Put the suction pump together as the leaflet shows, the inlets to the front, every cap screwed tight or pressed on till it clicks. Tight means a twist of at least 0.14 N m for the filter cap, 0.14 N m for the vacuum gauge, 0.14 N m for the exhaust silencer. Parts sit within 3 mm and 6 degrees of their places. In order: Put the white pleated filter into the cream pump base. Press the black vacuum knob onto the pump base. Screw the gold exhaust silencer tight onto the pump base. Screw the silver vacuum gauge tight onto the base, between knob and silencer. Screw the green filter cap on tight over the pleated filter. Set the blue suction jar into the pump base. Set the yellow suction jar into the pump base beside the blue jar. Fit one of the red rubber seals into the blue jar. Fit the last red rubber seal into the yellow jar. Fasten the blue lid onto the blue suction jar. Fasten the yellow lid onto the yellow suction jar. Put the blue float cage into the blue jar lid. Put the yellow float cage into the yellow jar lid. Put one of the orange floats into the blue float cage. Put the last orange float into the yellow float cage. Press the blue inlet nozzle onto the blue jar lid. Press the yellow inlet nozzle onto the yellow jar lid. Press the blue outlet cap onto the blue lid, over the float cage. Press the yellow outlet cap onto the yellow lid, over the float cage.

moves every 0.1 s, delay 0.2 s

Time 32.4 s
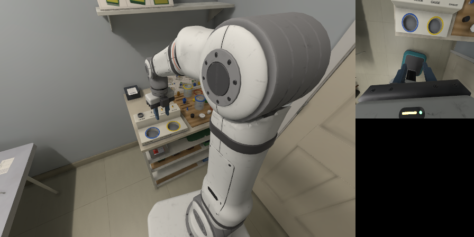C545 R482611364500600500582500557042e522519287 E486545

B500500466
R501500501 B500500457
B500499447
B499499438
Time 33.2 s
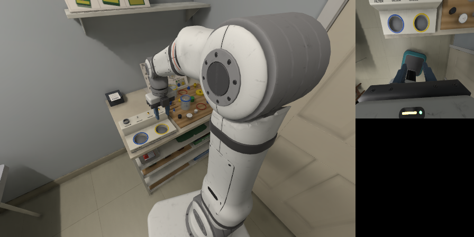C545 R482611364500600500582500557042e523519287 E486545

B501497400
R502500502 B500497394
R501500501 B498498389
B501494388
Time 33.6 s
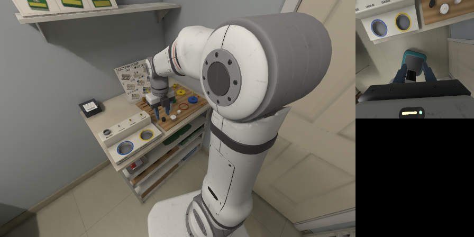C545 R483611364500600500582500557042e522519287 E486545

B501492389
B497496388
B499493386
B503487396
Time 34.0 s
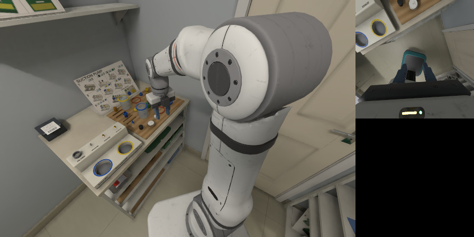C545 R482611363499600499582501557042e521519284 E486545

R506503509499501500500 B499492397
B497493394
B500486405
B498486403
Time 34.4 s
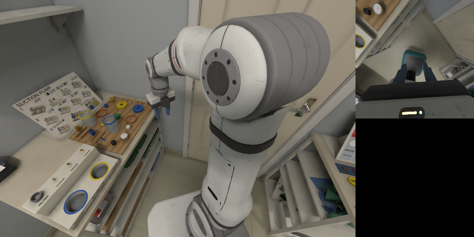C545 R483611364500600499582501557042e521519285 E486545

B494488397
B497483402
B499478413
R504503507 B495482417
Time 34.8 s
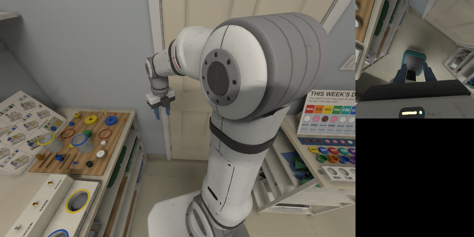C544 R483610364500600500582500557042e523519288 E486545

B495481419
B499475434
B496477438
R498499497500499500500 B496477440
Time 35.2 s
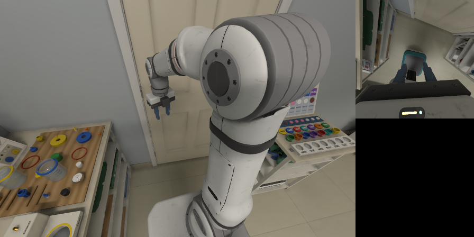C544 R483610365500600501582499557042e524519289 E486545

B497474447
B497473450
R500501501 B497474449
B499473454
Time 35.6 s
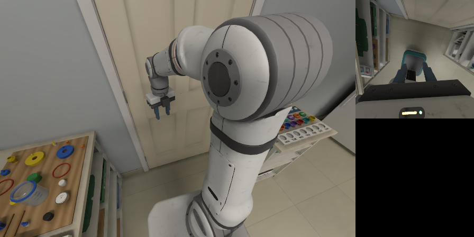C545 R483610364500600500582500557042e522519287 E486545

B500472466
B501472474
R499499498 B503472483
B507471495
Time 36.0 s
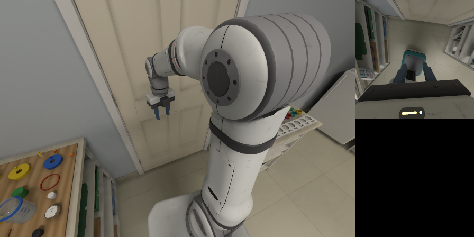C545 R483611364500600500582500557042e522519287 E486545

B511472507
R499500500 B516472527
R498500499 B520473545
B524474562
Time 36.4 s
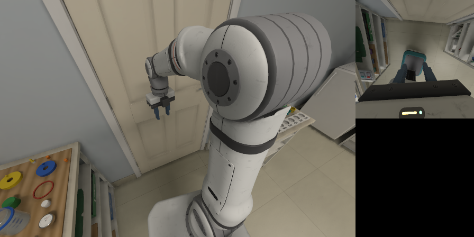C545 R483611364500600500582500557042e522519287 E486545

R499500500 B528475577
B533476591
B536478603
R499501500500499500500 B538480612
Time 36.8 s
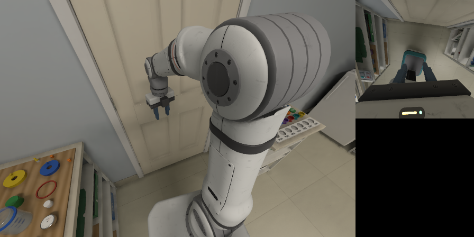C545 R482610364500600500582500557042e522519287 E486545

B541482620
R499500500 B544485627
B545486634
R499500500 B545488639
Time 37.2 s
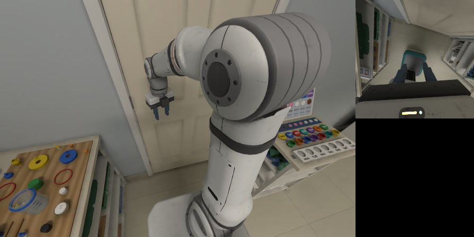C545 R482611364500600500581500558042e520519289 E486545

B547493642
B549497645
B545496646
B544500647
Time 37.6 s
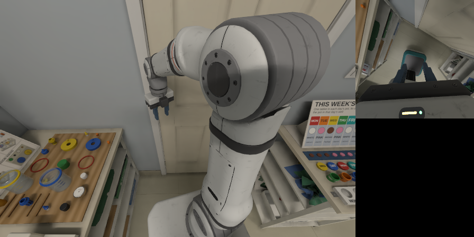C544 R481610364499600500581500558042e521519288 E486545

B547507634
B546509624
B543506618
B546511612
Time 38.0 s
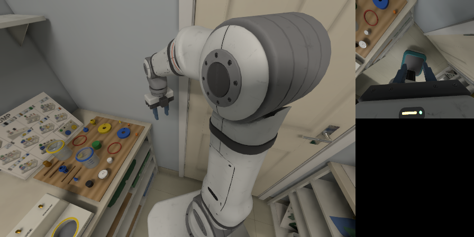C545 R482611363500600500581500558042e523519288 E486545

B547516591
B542510577
B539510576
R505497497 B538515558
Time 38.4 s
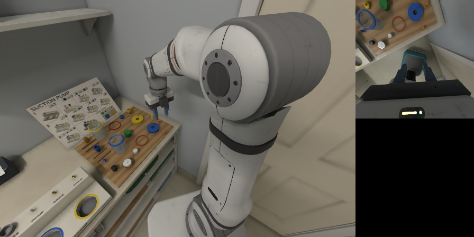C545 R483612363501600499582500558042e524519287 E486545

B533515550
B527512547
R508494495501501501500 B526516537
R497501501 B522518531
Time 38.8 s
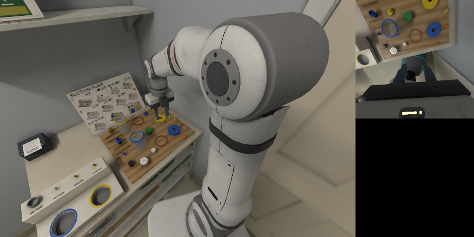C545 R483612363501600499582500558042e525519285 E486545

B517516528
B514517522
B510519510
R497502502 B504519503
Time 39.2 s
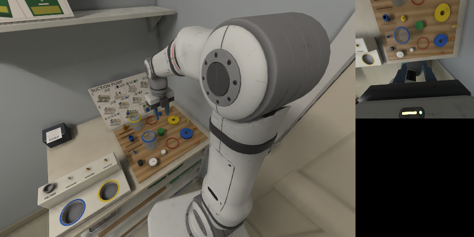C545 R482611363500600500582500557042e522519286 E486545

R502499500
hold
R499500500
hold
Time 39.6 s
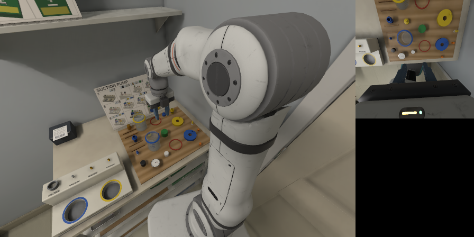C545 R482611364500600500582500557042e522519287 E486545

hold
hold
hold
hold
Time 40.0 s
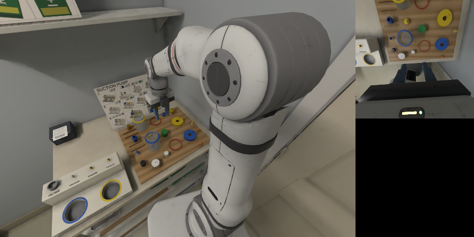C545 R482611364500600500582500557042e522519287 E486545

hold
hold
B500500500 E502501
E519507
E548518
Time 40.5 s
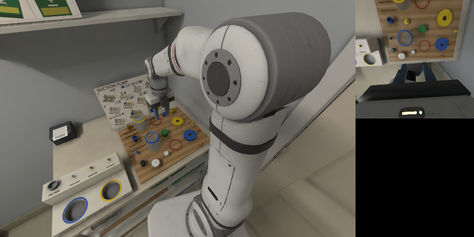C545 R482611364500600500582500557042e522519287 E486545

E581529
E602537
R499500501 E606539
E589533
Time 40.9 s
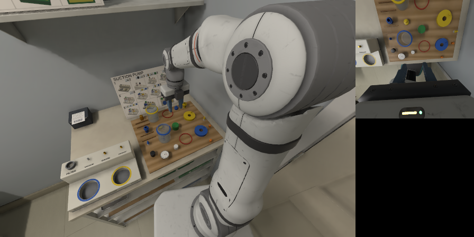C548 R504609366500600500590500543042e531518284 E495548

E557521
hold
hold
hold
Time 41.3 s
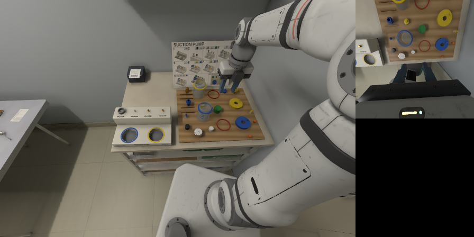C557 R559606355500600500600500503042e550515269 E519557

hold
hold
hold
R499507498500499500500
R498516496
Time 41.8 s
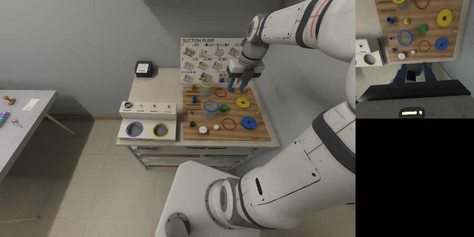C557 R561606354500600500600500501042e551515268 E520557

R498525495500498500500
R497533494500497500500
R496543492500496500500
R496549491500496500500
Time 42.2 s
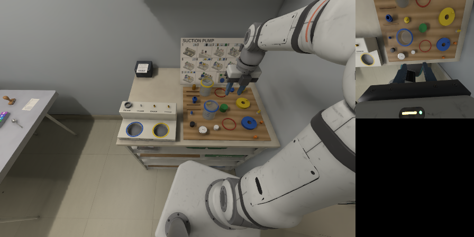C557 R561613353500600500600500502042e551515269 E520557

R496552491500496500500
R497553492500496500500
R497553493500496500500
R498551495500496500500
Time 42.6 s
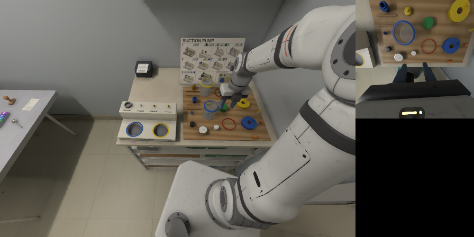C557 R559637349500600500600500509042e552518281 E520557

R498544496501496500500
R498536496501497500500
R499525497500498500500
R500516499500499500500
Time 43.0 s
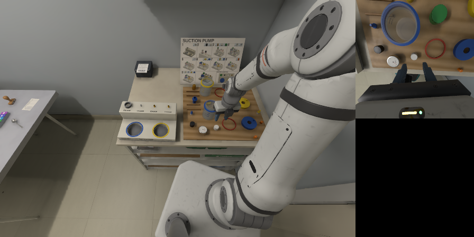C557 R558656347500600500599500514042e553522292 E520557

R500507500
R500502499
hold
hold
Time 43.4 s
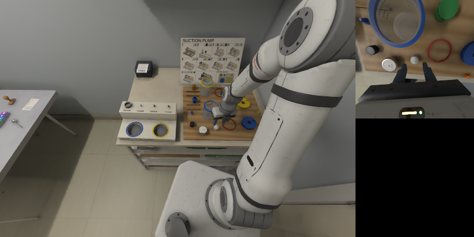C557 R558664346500600500599500516042e553526299 E520557

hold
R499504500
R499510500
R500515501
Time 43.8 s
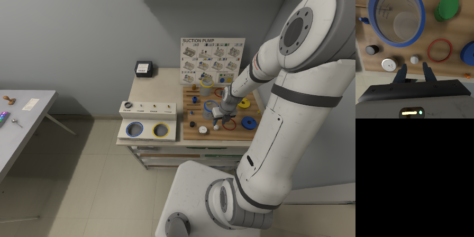C557 R558665346500600500599500516042e553526300 E520557

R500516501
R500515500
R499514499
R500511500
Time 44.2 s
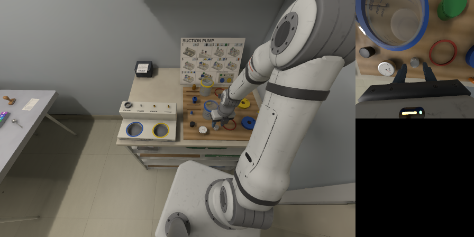C557 R558671347500600500599500516042e554529304 E520557

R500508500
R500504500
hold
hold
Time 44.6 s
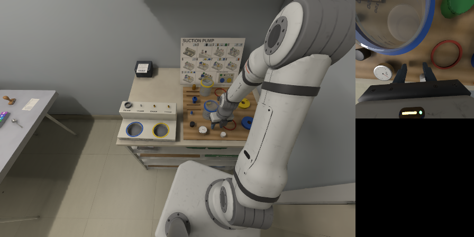C557 R557675347500600500599500516042e554532309 E520557

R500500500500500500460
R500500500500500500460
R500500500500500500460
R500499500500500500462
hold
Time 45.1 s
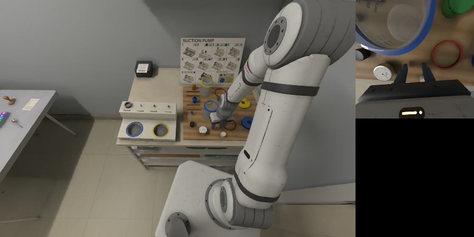C557 R557675347500600500599500516029e554532309 E520557

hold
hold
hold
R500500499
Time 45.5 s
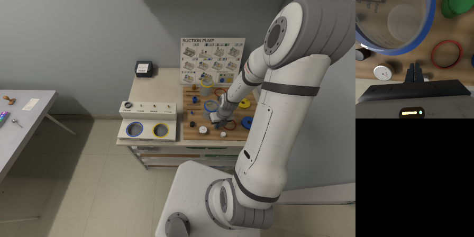C557 R557675347500600500599500516000e554532309 E520557

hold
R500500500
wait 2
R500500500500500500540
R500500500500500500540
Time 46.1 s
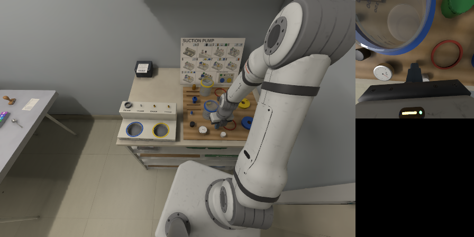C557 R557675346500600500599500516000e554532309 E520557

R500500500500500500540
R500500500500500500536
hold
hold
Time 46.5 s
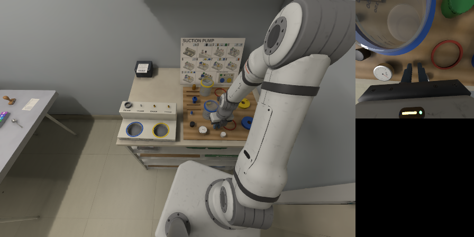C557 R557675347500600500599500516019e554532309 E520557

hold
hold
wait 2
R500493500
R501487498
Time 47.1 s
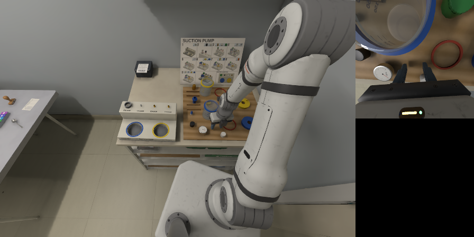C557 R557675347500600500599500516041e554532309 E520557

R505483492500504500500
R510483486500508500500
R514489481500510500500
R516496479500510500500
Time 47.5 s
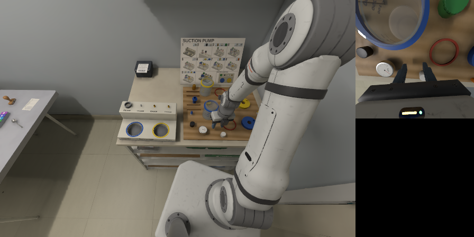C557 R559670344500600500599500512041e555527302 E520557

R513499482500508500500
R509499488500506500500
R504500494
R501500498
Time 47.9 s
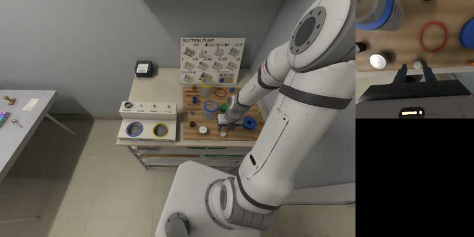C557 R565668336500600501600500499041e558525297 E520557

hold
hold
hold
R501505500
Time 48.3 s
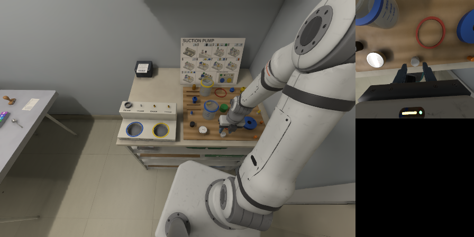C557 R566668335500600500600500497041e558525297 E520557

R501511499
R501513500
R501513500
R500511500
